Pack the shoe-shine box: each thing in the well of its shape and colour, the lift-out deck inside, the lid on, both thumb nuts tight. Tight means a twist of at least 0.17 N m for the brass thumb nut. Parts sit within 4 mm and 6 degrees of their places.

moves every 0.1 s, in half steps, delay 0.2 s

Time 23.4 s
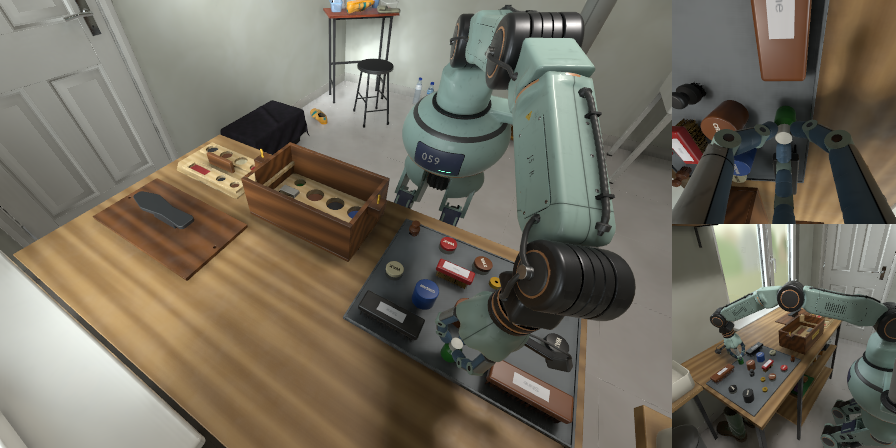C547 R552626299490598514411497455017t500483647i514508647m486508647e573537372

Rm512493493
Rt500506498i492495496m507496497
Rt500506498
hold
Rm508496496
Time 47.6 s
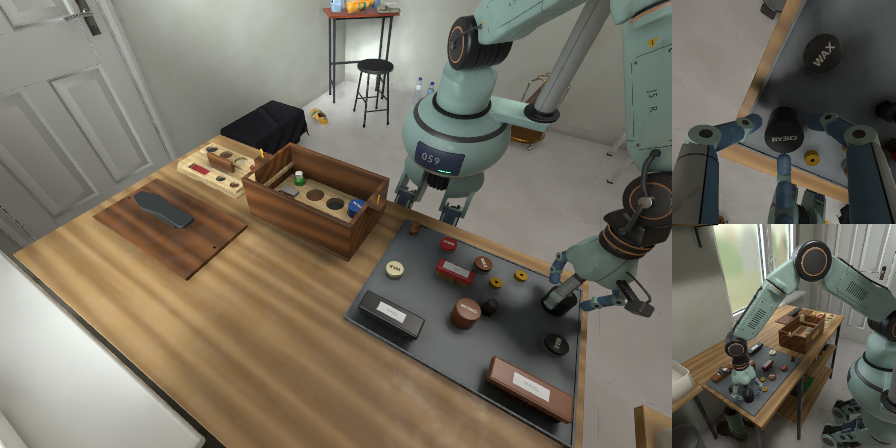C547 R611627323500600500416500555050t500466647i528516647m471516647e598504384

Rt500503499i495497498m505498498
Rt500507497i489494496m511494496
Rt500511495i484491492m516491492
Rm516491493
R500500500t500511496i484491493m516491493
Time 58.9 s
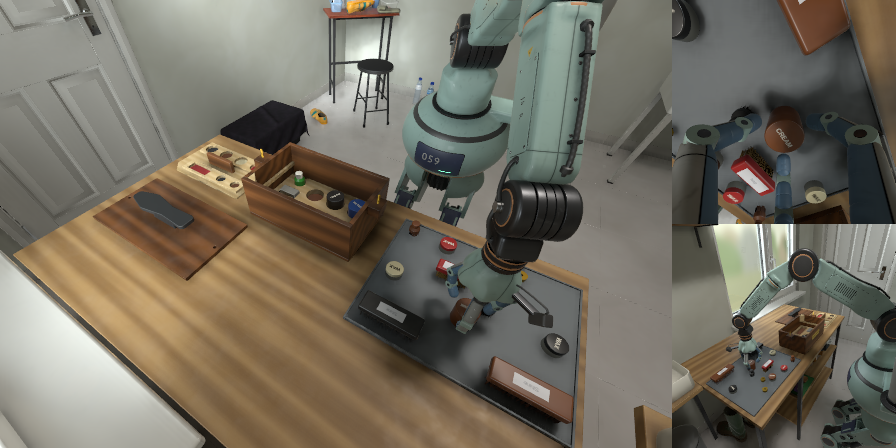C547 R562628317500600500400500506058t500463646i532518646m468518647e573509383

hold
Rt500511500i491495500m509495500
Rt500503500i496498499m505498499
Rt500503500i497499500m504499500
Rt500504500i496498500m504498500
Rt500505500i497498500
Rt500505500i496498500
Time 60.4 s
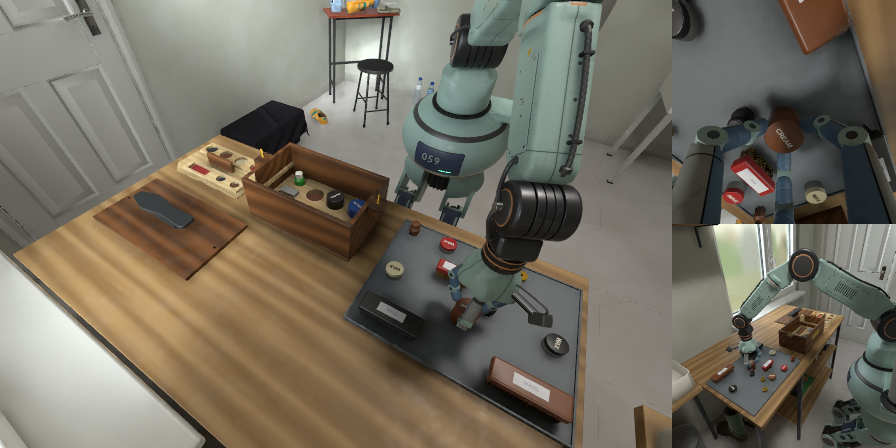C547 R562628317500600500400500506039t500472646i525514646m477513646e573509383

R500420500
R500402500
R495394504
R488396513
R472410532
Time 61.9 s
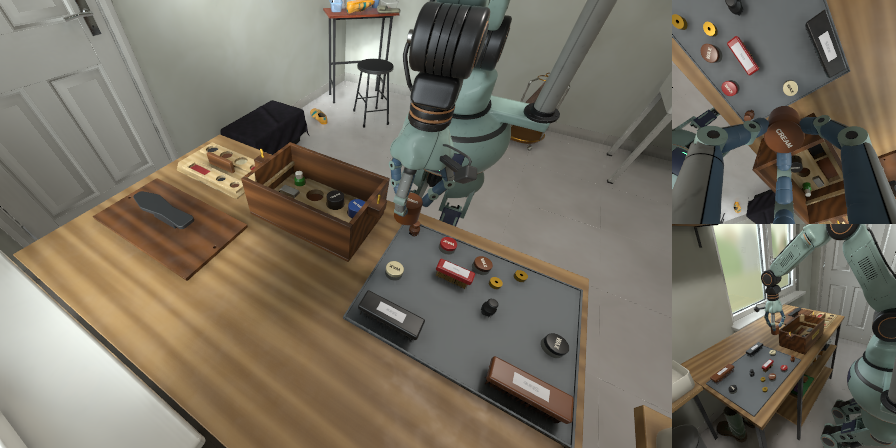C547 R530590354501600500400501505039t500472646i525514646m477513646e565479417

R428500582500498500500
R428498582i486490493
R430498580
R428498582
R428498582
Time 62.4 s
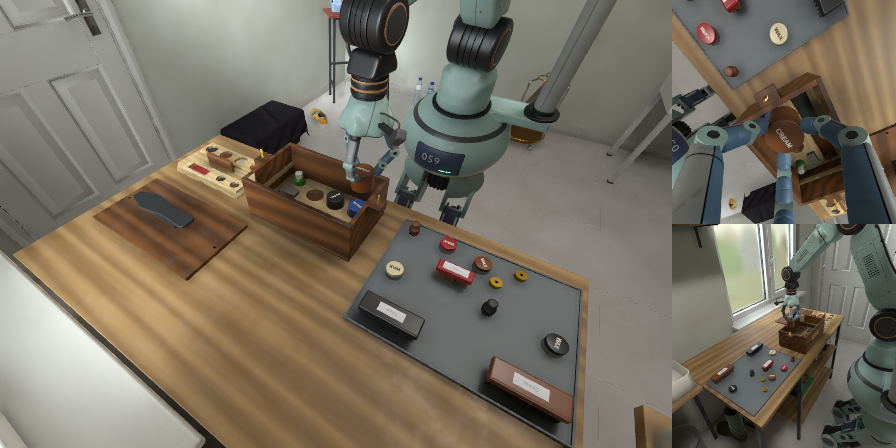C547 R510589376501600499400501504039t500472646i525514646m477513646e560476426

R430502580
R431510579
R439530570
R449552558503498500500
R467570535
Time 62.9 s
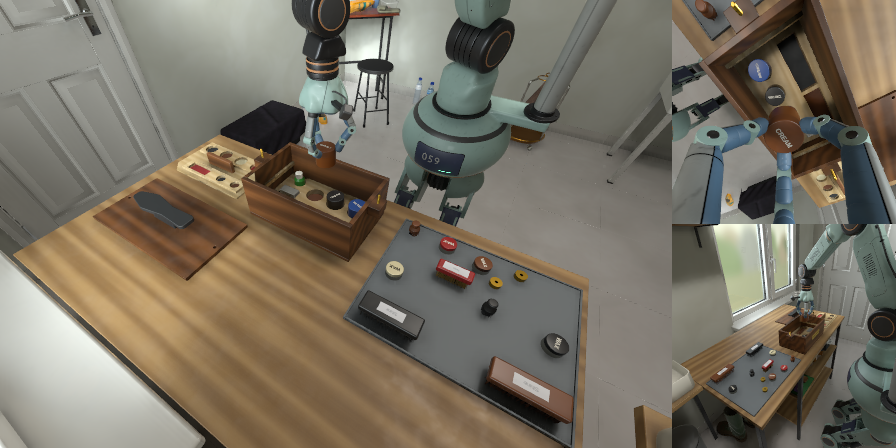C547 R492592398501600499400501504039t500472646i525514646m477513646e552477431

R482580519501500502500
R494584508
R500582503
R502566499
R502548499
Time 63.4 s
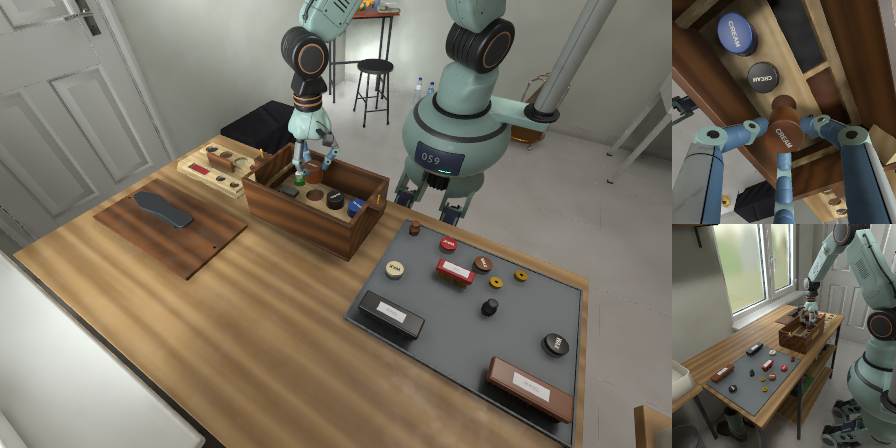C547 R487613403501600500400501504039t500472646i525514646m477513646e540486427

R500524500
R500508500
hold
hold
hold
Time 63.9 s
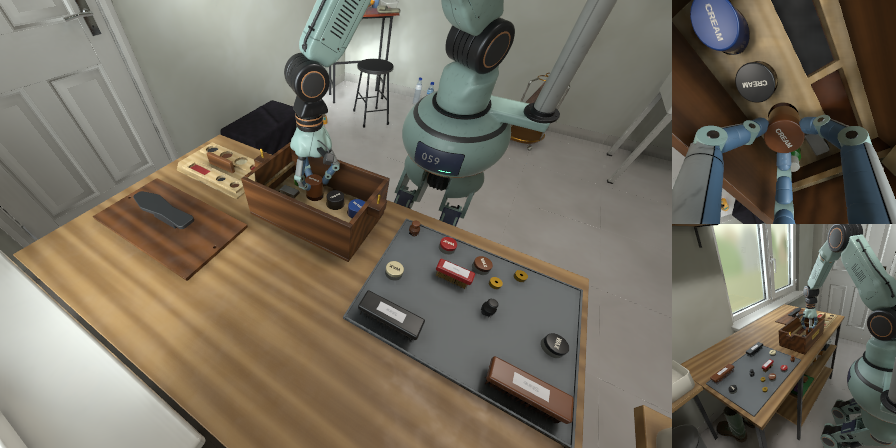C547 R487620403501600500400501504039t500472646i525514646m477513646e537490425

R500502500
R501506502
R501508502
R501508502500500503500
R501510502
R500510500
R500510500
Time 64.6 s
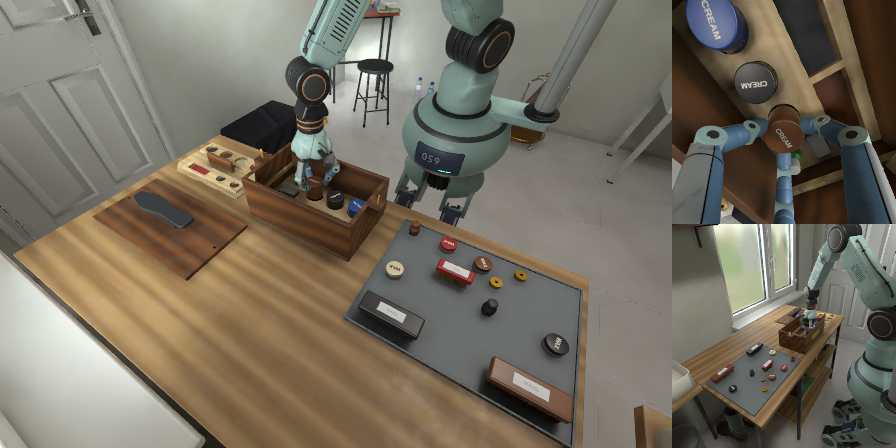C547 R487622403500600500400500504039t500472646i525514646m477513646e536491425

R500508500
R500510500
R500510500
R500510500
R500510500
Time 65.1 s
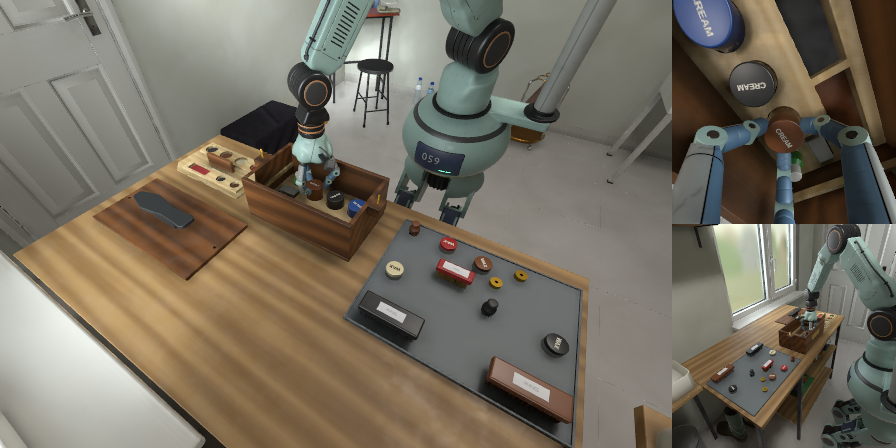C547 R487625403500600500400499504039t500472646i525514646m477513646e535492424

R500508500
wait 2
Rt500506498i493495497m507496497
Rt500500501i499500500m500500501
Rt500498500i502501500m498501500
Rt500496500i503502500m497502500
Ri503502500m497502500
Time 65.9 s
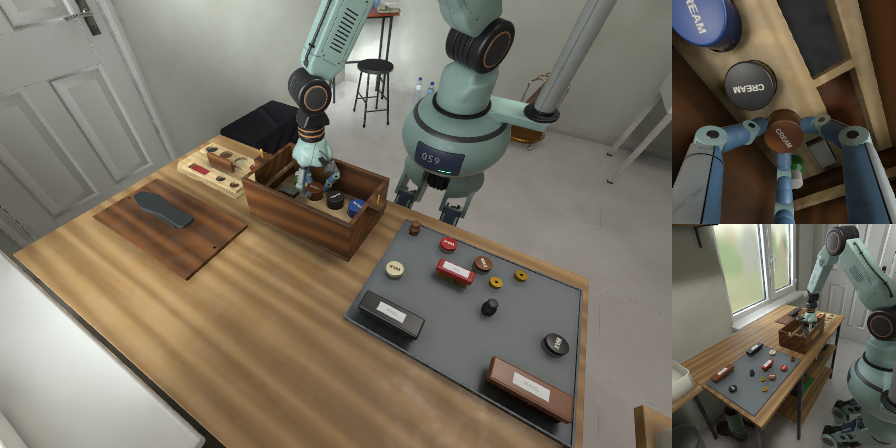C547 R487627404500600500400500504042t500471646i526515646m476514647e534493423

Rm497501500
Rt500498500i502501500m496502500
Rt500498500
hold
hold
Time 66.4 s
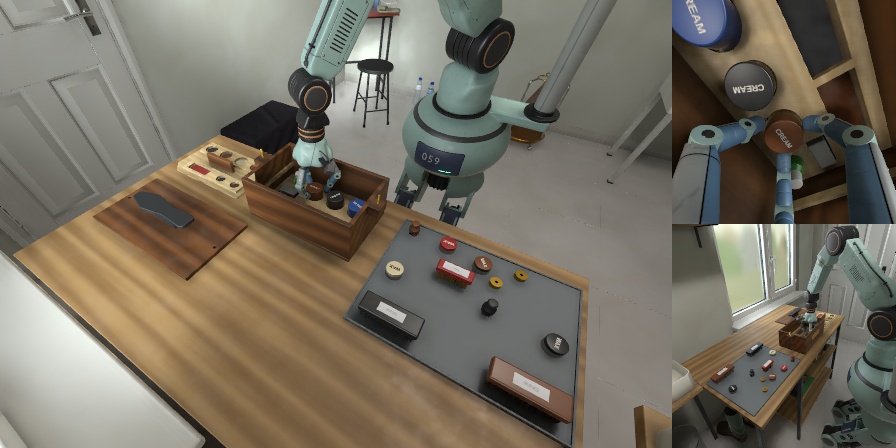C547 R487627403499600500400499504051t500466646i529517646m471516646e534493423

hold
Ri501501500
R500486500
R500462500
R502436496500498500500
R506414489500496500500
R513410470500490500500
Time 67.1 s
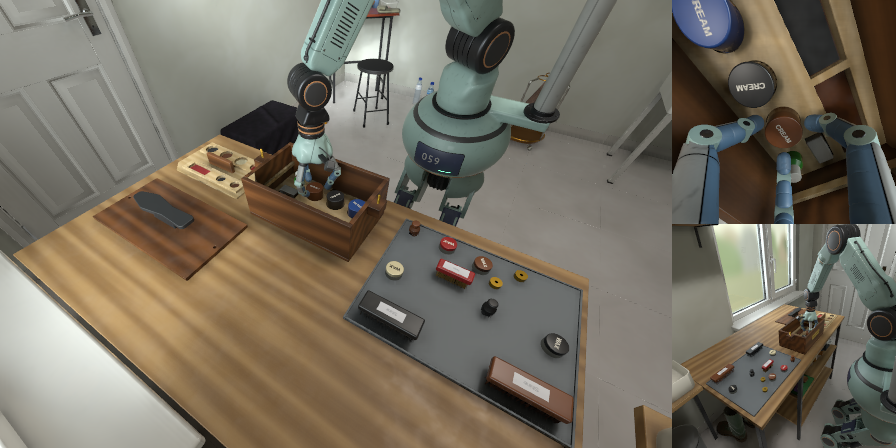C547 R487621403499600500400499503053t500466646i530518646m470517646e538489425

R525422444500482500500
R534446420499474498500
R540474406499468498500
R543492401500466500500
R543498398498466501500
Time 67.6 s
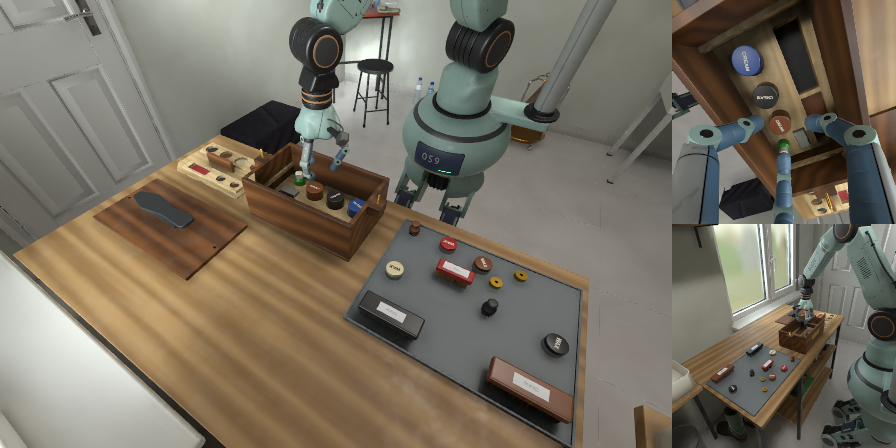C547 R493602389499600499401499487053t500466646i530518646m470517646e549482424

R545500399497466500500
R545502399497464500500
R542500399497466500500
R545500397498466501500
R543500398497466503500
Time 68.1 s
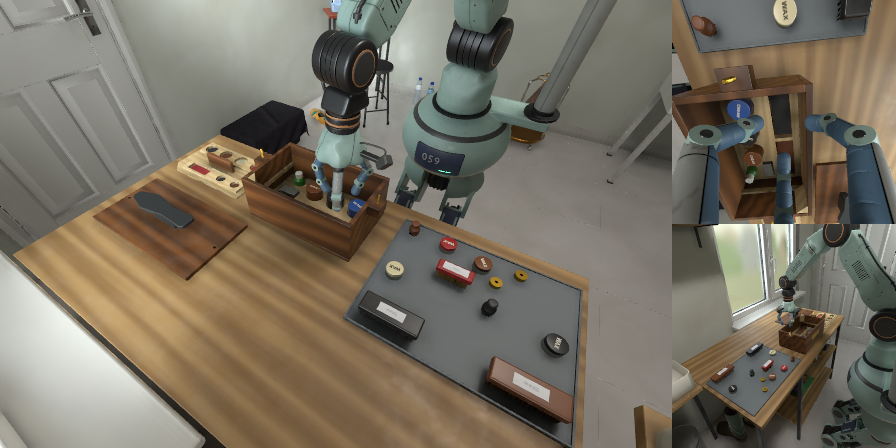C547 R505602362499600499410498456053t500466646i530518646m470517646e553487413

R545500399496466501500
R545500399497466500500
R545502399498466501500
R542512405498468501500
R540528409498468501500
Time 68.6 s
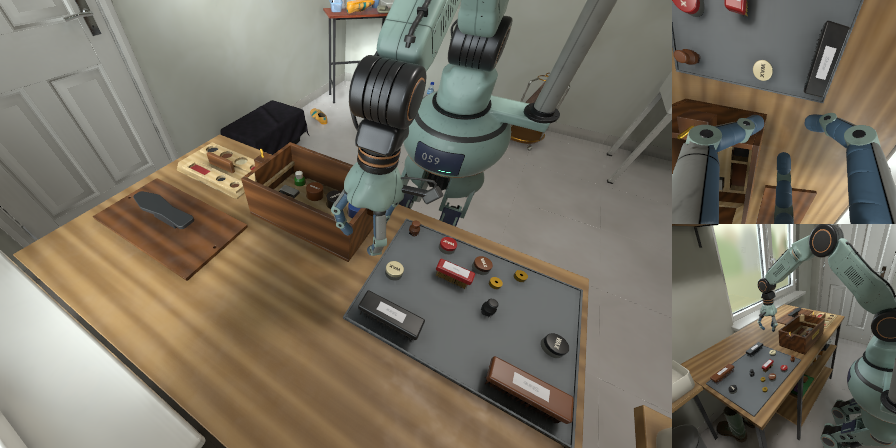C547 R517601334498600497429497430053t500466646i530518646m470517646e557496399

R532550427497474503500
R520568450497484503500
R512570474497492500500
R505558490
R500538497
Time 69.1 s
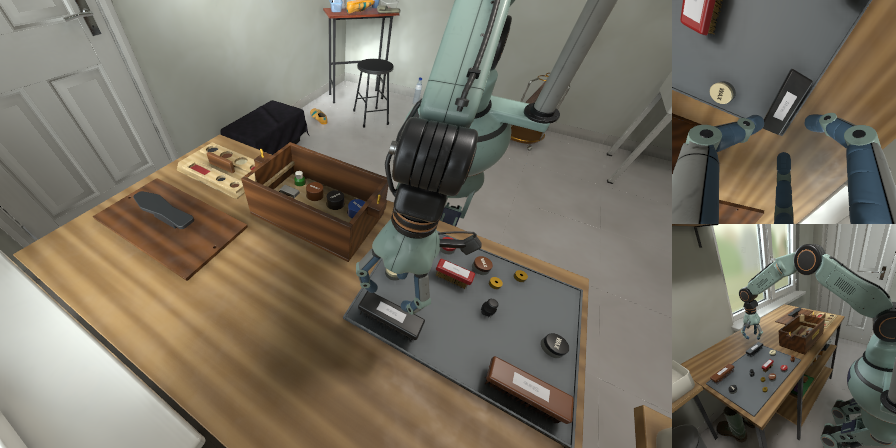C547 R525613315497600496446495416053t500466646i530518646m470517646e558511387

R500516500
hold
hold
R498500501
hold
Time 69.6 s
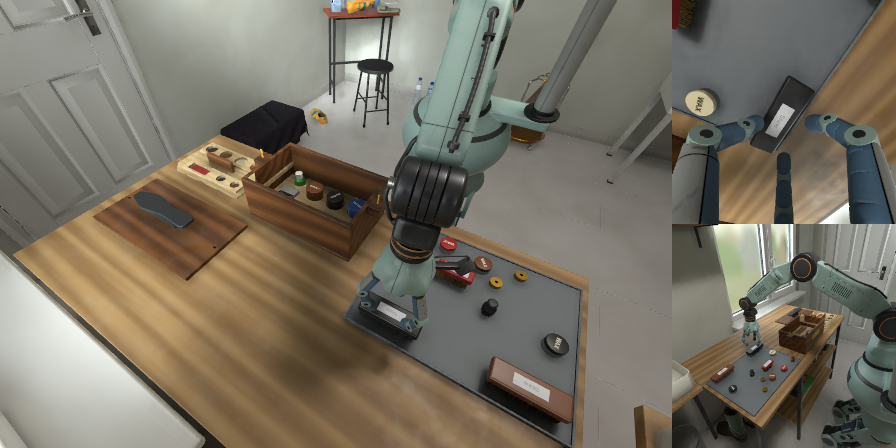C547 R526620314498600495447495415053t500466646i530518646m470517646e557513386

hold
hold
R500512500t500487500i511506500m489507500
R498524501501498502500t500484500i513507500m487508500
R498524501
R500516500t500494500i506503500
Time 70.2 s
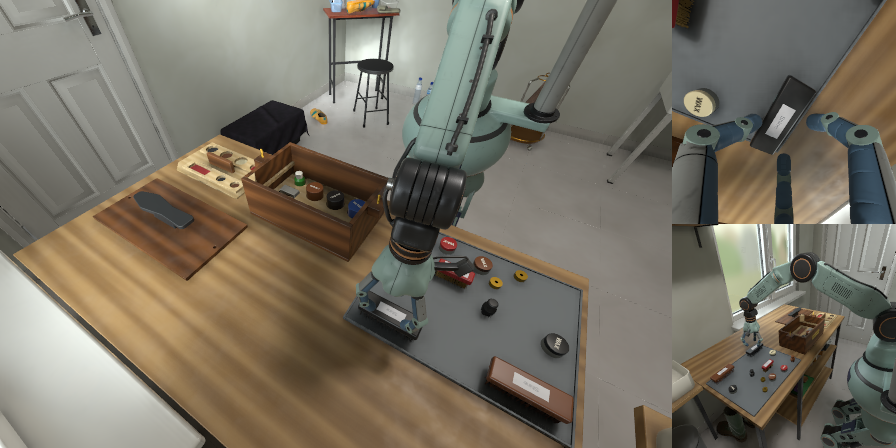C547 R525623314497600496447495415071t500456646i538522646m463522647e557515385

R500514500
R500514500
R500512500
R500512500
R500514500m499500500
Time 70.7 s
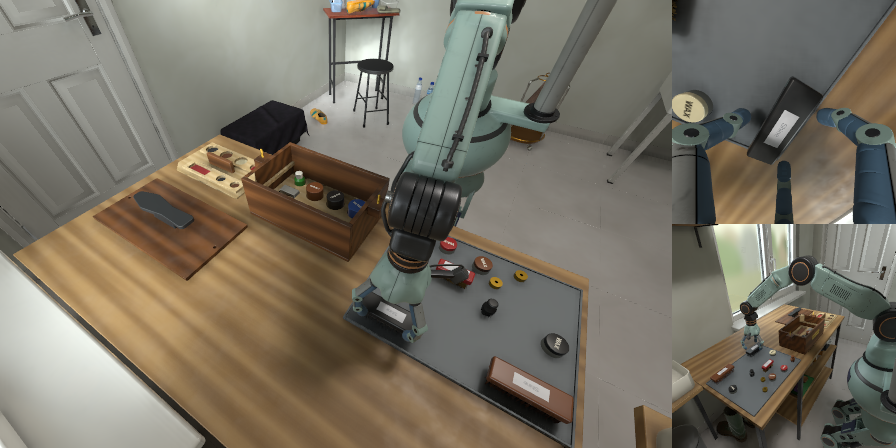C547 R525627314497600496448495415083t500450646i543525646m457525646e557517384

R500512500
R500508500
hold
R500500500
hold
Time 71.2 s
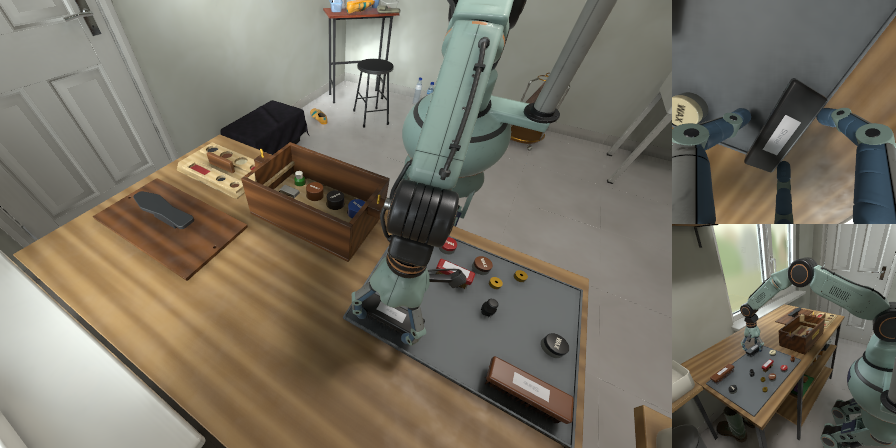C547 R525629314497600496448495415084t500450646i543525646m457525646e556518383

Rt500510500
Rt500508501
Rt500508501
Rt500508500
Rt500509500
Rt500509500
Rt500508500
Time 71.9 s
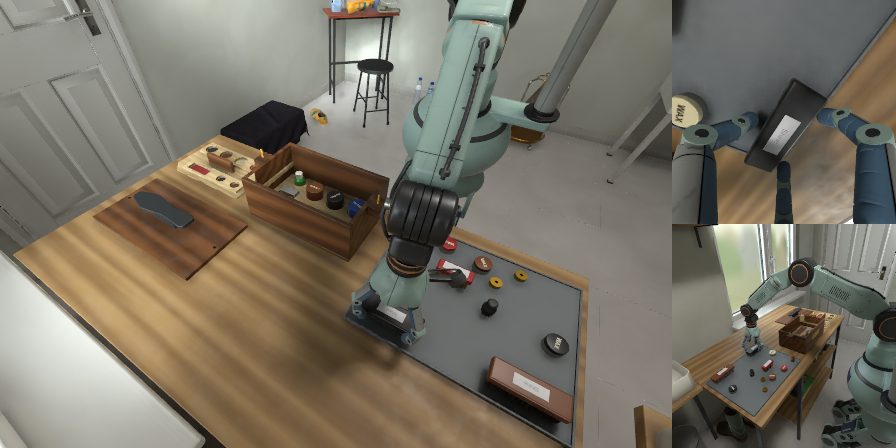C547 R525629314497600496448495415076t500462647i543525646m457525646e556518383

Rt500507499
Rt500509499
Rt500510498
Rt500510498
Rt500511497
